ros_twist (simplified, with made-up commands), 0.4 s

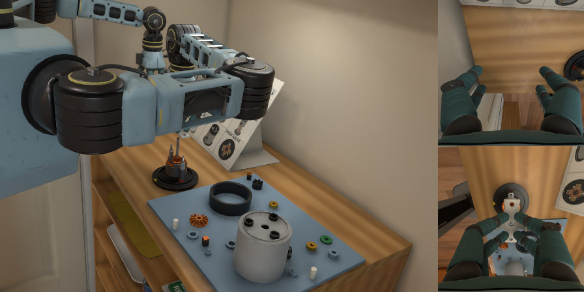R 469 -10 165, 0 0 -100, 95 -32 0, 7, tips 18 -10 130, 19 13 130, -19 12 130, -19 -12 129. L 584 234 160, 0 0 -100, -31 -95 1, 91, tips 18 53 131, 19 -54 131, -19 -53 131, -19 53 131. Base. Camera -208 -672 577, 71 55 -44, 65 -75 10

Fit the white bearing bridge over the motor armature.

right_twist: {linear: {x: 0.000, y: 0.002, z: -0.027}, angular: {x: 0.00, y: 0.00, z: 0.03}}
right_gripper: {position: 0.000}
right_thumb: {thumb_x: 0.000, thumb_y: 0.000, thumb_z: 0.000}
right_index: {index_x: 0.000, index_y: 0.000, index_z: 0.000}
right_middle: {middle_x: 0.000, middle_y: 0.000, middle_z: 0.000}
right_ring: {ring_x: 0.000, ring_y: 0.000, ring_z: 0.000}
left_twist: {linear: {x: 0.000, y: 0.000, z: 0.000}, angular: {x: 0.00, y: 0.00, z: 0.00}}
left_gripper: {position: 0.091}
left_thumb: {thumb_x: 0.000, thumb_y: 0.000, thumb_z: 0.000}
left_index: {index_x: 0.000, index_y: 0.000, index_z: 0.000}
left_middle: {middle_x: 0.000, middle_y: 0.000, middle_z: 0.000}
left_ring: {ring_x: 0.000, ring_y: 0.000, ring_z: 0.000}
cmd_vel: {linear: {x: 0.000, y: 0.000}, angular: {z: 0.000}}
